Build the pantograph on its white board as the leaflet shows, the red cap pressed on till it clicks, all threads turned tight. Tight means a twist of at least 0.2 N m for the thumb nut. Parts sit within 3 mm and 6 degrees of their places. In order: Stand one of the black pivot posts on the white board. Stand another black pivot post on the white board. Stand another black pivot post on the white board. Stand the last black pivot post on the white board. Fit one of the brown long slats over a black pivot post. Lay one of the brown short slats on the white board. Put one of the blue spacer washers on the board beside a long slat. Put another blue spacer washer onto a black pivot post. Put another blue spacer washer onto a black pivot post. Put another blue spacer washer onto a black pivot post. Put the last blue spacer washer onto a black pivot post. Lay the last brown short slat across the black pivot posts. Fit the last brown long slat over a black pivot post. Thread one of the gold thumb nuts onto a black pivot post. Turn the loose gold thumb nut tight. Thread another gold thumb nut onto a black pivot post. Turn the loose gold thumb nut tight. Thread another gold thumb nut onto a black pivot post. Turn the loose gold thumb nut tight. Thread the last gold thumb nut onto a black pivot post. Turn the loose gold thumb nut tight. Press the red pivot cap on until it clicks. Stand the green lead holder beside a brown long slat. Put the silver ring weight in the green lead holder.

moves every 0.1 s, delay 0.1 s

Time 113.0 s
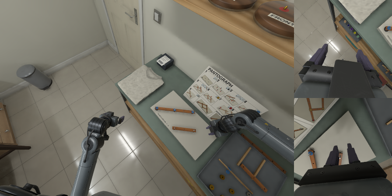C565 R606694276500600500520500402029e629587221 L448678301509588546598502478094e427647188

R519501452500491500500
R519500453500490500500
R519500453500490500500
R519500453500490500500
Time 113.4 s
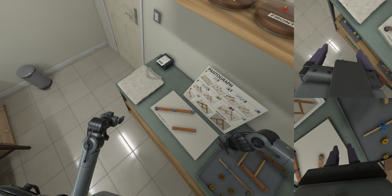C565 R614694255500600500534500406029e635582201 L448678301509588546598502478094e427647188

R518500452500490501500
R518500453500490501500
R519501453500490500500
R517503456500491500500
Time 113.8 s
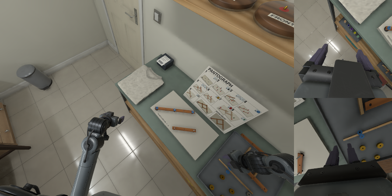C565 R622694234500600500549500413029e637575182 L448678301509588546598502478094e427647188

R516506460500491500500
R512509469500491500500
R509512478500492500500
R505511489500495500500
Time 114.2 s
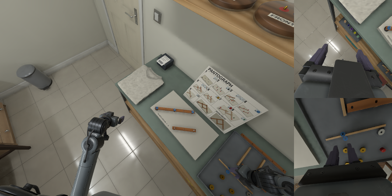C565 R628697218500600500560500420029e635570171 L448678301509588546598502478094e427647188

R502508496500497500500
hold
R500501500
hold
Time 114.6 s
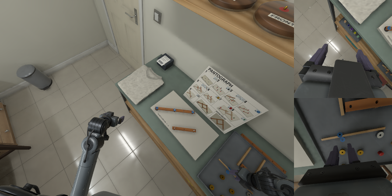C565 R629700216500600500564500423029e635570171 L448678301509588546598502478094e427647188

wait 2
R500507500
R500515501
R500518501
R501518500
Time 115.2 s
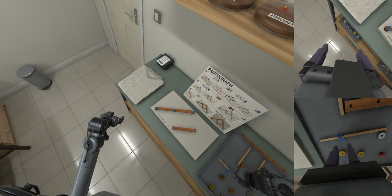C565 R629703217500600500564501423029e636572173 L448678301509588546598502478094e427647188

R501519500
R500520500
R500516500
R500510500
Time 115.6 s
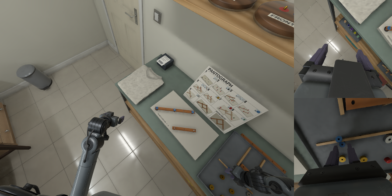C565 R630712217500600500563501423029e636577179 L448678301509588546598502478094e427647188

R500506500
R500503500
R500501500
hold
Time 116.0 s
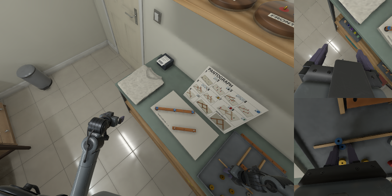C565 R629715217500600500563500423029e636579181 L448678301509588546598502478094e427647188

hold
hold
R500500500500500500497
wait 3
R500500500500500500497
hold
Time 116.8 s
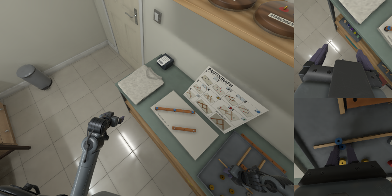C565 R630715217500600500563500423023e636579181 L448678301509588546598502478094e427647188

R500500500500500500497
hold
R500500500500500500497
hold
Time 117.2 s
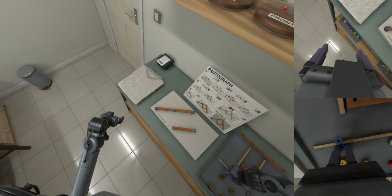C565 R630715217500600500563500423019e636579181 L448678301509588546598502478094e427647188

hold
hold
R500490500
R500478500
R500467501500501500500
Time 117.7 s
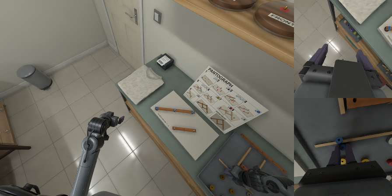C565 R629712217500600500563500423019e636578180 L448678301509588546598502478094e427647188

R496461503500502500500
R485465513500502500500
R472474523499502500500
R464486531499503500500
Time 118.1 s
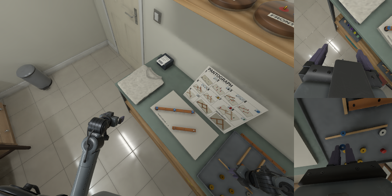C565 R625697220500600500561500421019e635570172 L448678300509588546598502478094e427647188

R461495534500503500500
R460498534500502500500
R460500534500502500500
R460500534500503501500
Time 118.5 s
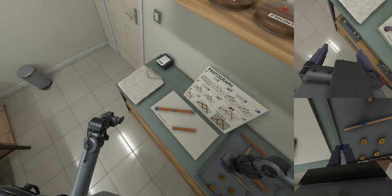C565 R608694235501600500558500419019e637576182 L448678301509588546598502478094e427647188

R460500534500503501500e496519544
R461500533500502500500
R461500534500502500500
R460500534500503500500
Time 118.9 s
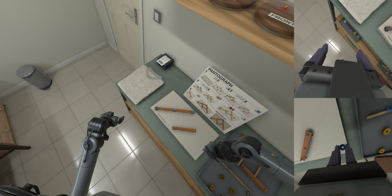C565 R590695252500600500555500417019e634586203 L447679302509588546598502478094e426648189

R460500533
R461500534500502500500
R461500534500503500500
R460500534500503500500e472511546
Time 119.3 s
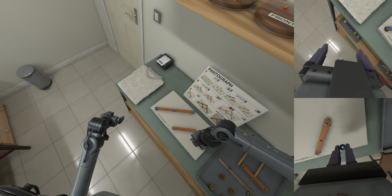C565 R572695267500600500552500415019e627594223 L447679302509588546598502478094e426648189

R460500533500502500500
R463501531500502500500
R467503529500502500500
R473505523500502500500
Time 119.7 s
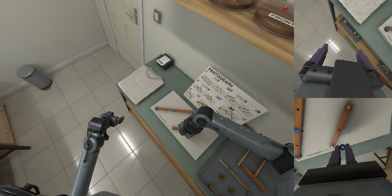C565 R555695281500600500549500413019e614599242 L447679302508588546598502478094e426648189

R480506517500502500500
R488507509
R495506504500501500500
R499504501
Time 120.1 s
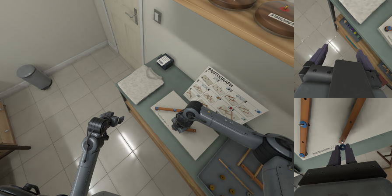C565 R547698287500600500547500412019e605602250 L447679302509588546598502478094e426648189

hold
hold
hold
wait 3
R502509501497500498500
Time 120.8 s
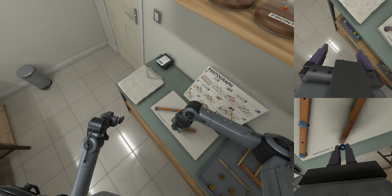C565 R547699288500600500546500411019e604603250 L447679302509588546598502478094e426648189

R503518501494500497500
R501515500495500498500
R500507500
R501503500
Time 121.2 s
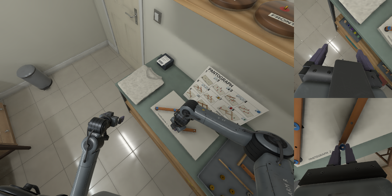C565 R548704288503600494546493412019e600605252 L447679302509588546598502478094e426648189

hold
hold
hold
R500501500
R500502500
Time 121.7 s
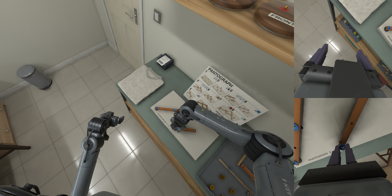C565 R548705288503600494546493412019e599605252 L447679302509588546598502478094e426648189

R499503500
R500503500
R500503500
R500504501
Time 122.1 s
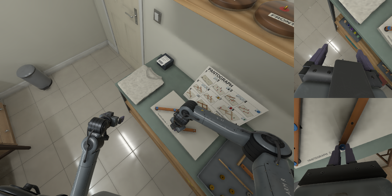C565 R548706288503600494546493412019e599606252 L447679302509588546598502478094e426648189

R500506501502500500500
R500507500503500501500
R500507499504500502500
R500506499504500503500
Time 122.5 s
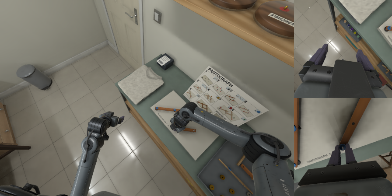C565 R548709288502600497546496411019e599607251 L447679302509588546598502478094e426648189

R500503500503500502500
hold
hold
hold
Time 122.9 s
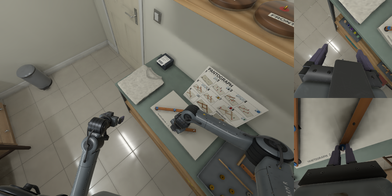C565 R548710288500600500546500411019e601608249 L447679302509588546598502478094e426648189

R500500499500500500510
hold
hold
hold
hold
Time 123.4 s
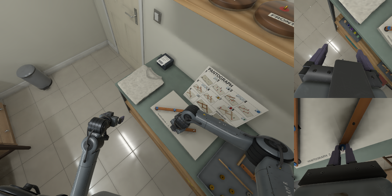C565 R548710288500600500546500411020e602608249 L447679302509588546598502478094e426648189

hold
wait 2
R500490500
R501478500500501500500
R508470495500505500500
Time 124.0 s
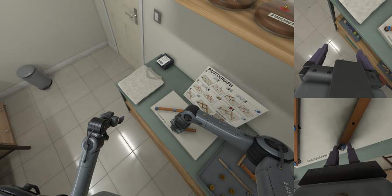C565 R548708288500600500546500411029e602607249 L447679302509588546598502478094e426648189

R517469488500509500500e522481490
R530477478499510500500e530483478
R540488470499510500500e534488466
R543497466500511500500
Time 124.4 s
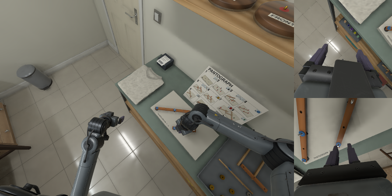C565 R556695281500600500536500407029e613599242 L448678301509588546598502478094e427647188

R544500466500511500500
R544500467499510500500
R544500468500510500500
R544500467500511500500
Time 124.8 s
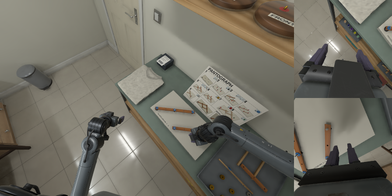C565 R575695268500600500521500402029e626596224 L447679302509588546598502478094e427648189

R544500466500511500500
R544501467500510500500
R545500467500510500500
R544500467500511500500
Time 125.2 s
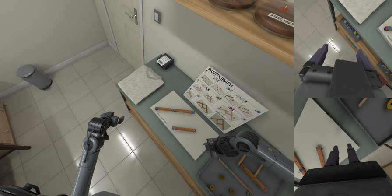C565 R594695253500600500504500400029e634588203 L447679302509588546598502478094e427648189

R544500467500511500500
R544500467500510500500
R544500468500510500500
R541502469500511500500
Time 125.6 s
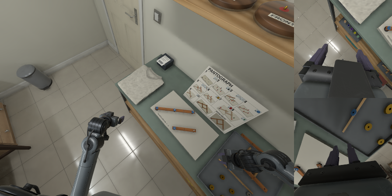C565 R614695239500600500488500401029e636578185 L447679302509588546598502478094e427648189

R537505472500511500500
R529509478500510500500
R520512485500508500500
R511511492500506500500
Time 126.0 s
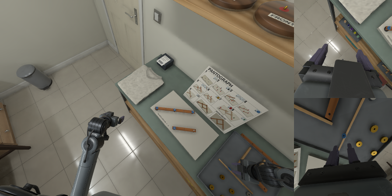C565 R630697227500600500472500404029e635572177 L447679302509588546598502478094e427648189

R504509497
R501505499500501500500
hold
hold
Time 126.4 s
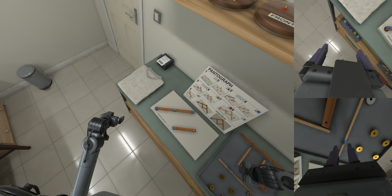C565 R633701224500600500467500406029e635573177 L447679302509588546598502478094e426648189

hold
hold
R500503501500508500500
R500506501500515500500
R500507500500517500500
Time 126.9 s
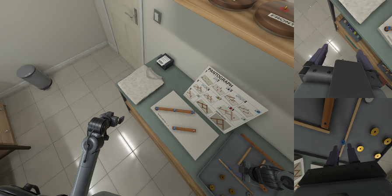C565 R633702225500600500459500409029e635574177 L447679302509588546598502478094e426648189

R500507500500517500500
R500507500500517500500
R500507501500517500500
R500507500500517500500
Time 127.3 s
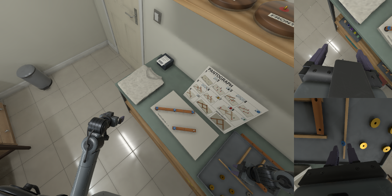C565 R633705225500600500437500423029e635575179 L447679302509588546598502478094e426648189

R500508500500516500500
R500513500500510500500
R500518501
R500515500
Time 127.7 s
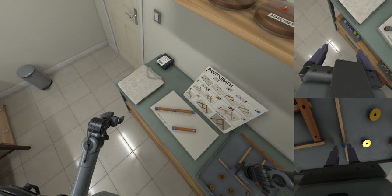C565 R633710225500600500423500436029e635578181 L447679302509588546598502478094e426648189

R500508500
R503503502
R505502504
R506501505
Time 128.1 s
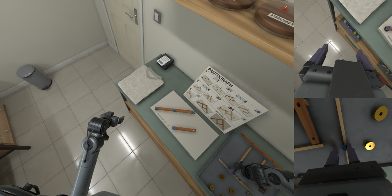C565 R634714225500600500423500436029e635581183 L447679302509588546598502478094e426648189

R506500505
R506499505
R506499505e501499506
hold
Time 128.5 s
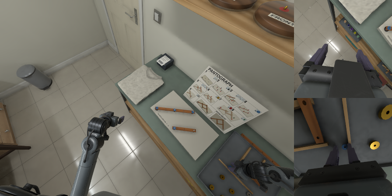C565 R637714227500600500423500436029e635582185 L447679302509588546598502478094e426648189

R501500502
hold
hold
R500492500
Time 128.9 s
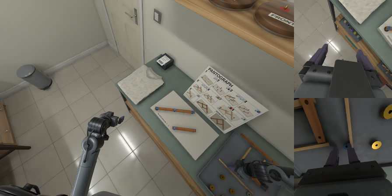C565 R637714228500600500423500436029e636581186 L447679302509588546598502478094e426648189

R500483500500499500500
R501475500500494500500
R500469500500489500500
R498468498499487500500
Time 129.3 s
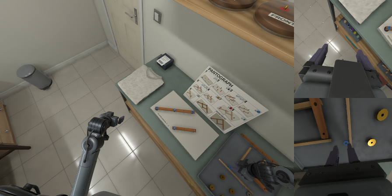C565 R637705228500600501428500431029e636578182 L447679302509588546598502478094e426648189

R497473498500487500500
R497492498500488500500
R498510498500489500500
R498514499500492500500
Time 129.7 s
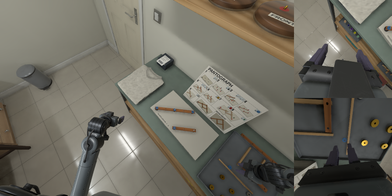C565 R636698227500600500442500418029e635572176 L447679302509588546598502478094e426648189

R499508500500493500500
R501503500500481500500
R501501500500467500500
R500500501500461500500
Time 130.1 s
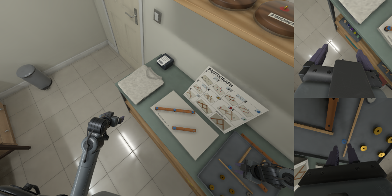C565 R636701227500600500464500407029e635574178 L447679302509588546598502478094e426648189

R499500500500459500500
R500500500500459500500
R500500500500459500500
R500500500500459500500
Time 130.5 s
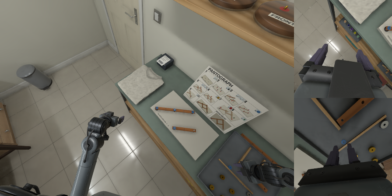C565 R636701227500600500525500403029e635574178 L447679302509588546598502478094e426648189

R500500500500462500500
R500500500500476500500
hold
hold
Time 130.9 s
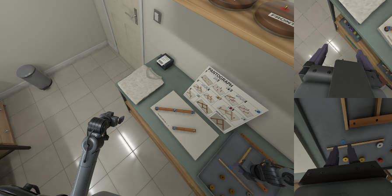C565 R636701227500600500565500424029e635574179 L447679302509588546598502478094e426648189

hold
hold
R500508500
R500515500
R500518500
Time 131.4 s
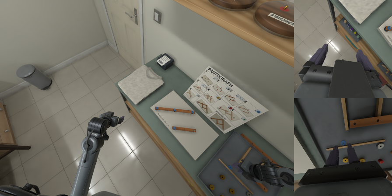C565 R636703227500600500564500424029e635575179 L447679302509588546598502478094e426648189

R501518500
R500519500
R500519500
R500516499
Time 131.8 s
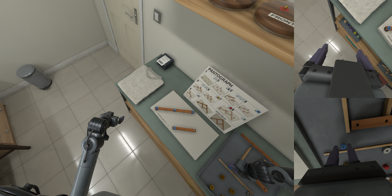C565 R636712227500600500564500424029e636580184 L447679302509588546598502478094e426648189

R500511500
R500506500
R500503501
R500501500
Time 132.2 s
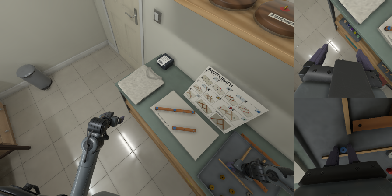C565 R636716227500600500564500424029e635583186 L447679302509588546598502478094e426648189

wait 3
R500500500500500500497
hold
hold
R500500500500500500497
hold
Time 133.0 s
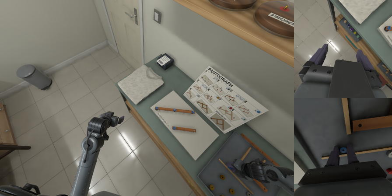C565 R636716227500600500564500423026e635583186 L447679302509588546598502478094e426648189

R500500500500500500497
hold
R500500500500500500497
hold
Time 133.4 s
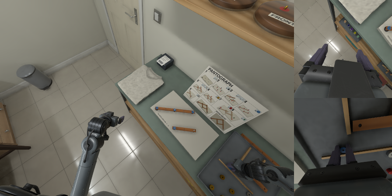C565 R636716227500600500564500423020e635583186 L447679302509588546598502478094e426648189

hold
hold
hold
R500489500
R500477500
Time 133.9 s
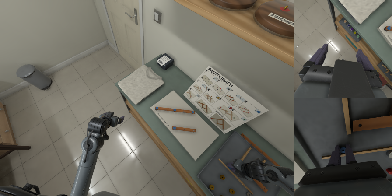C565 R636715227500600500564500424019e635583186 L447679302509588546598502478094e426648189

R500466501500503500500
R496460505500506500500
R485465518500507500500
R473475531500507500500
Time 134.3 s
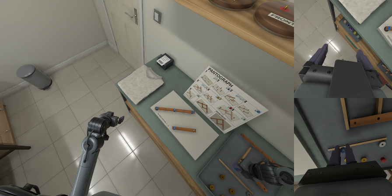C565 R635700229500600500560500420019e636575180 L447679302509588546598502478094e426648189

R465487539500507500500
R463495541500507500500e502514532
R463499541499507501500e500517538
R464500542500506500500
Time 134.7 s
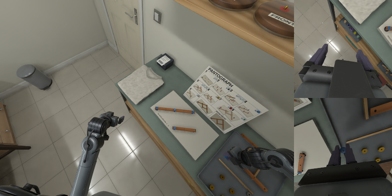C565 R620695246500600500551500414019e636579187 L447679302509588546598502478094e426648189

R463502540500506500500
R463500541500507500500
R464500541500507500500
R464500541500507500500
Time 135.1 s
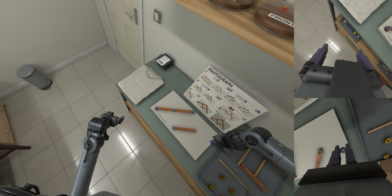C565 R604694262500600500541500409019e634586203 L448678301509588546598502478094e427647188

R466501538500507500500
R469502535500507500500e482512540
R475505528500506500500e484509532
R481507521500505500500e486508524
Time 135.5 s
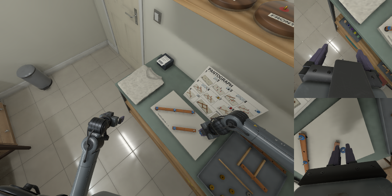C565 R590695278500600500531500405019e627593221 L448678301509588546598502478094e427647188

R490507512500504500500
R496506506
hold
R500501500
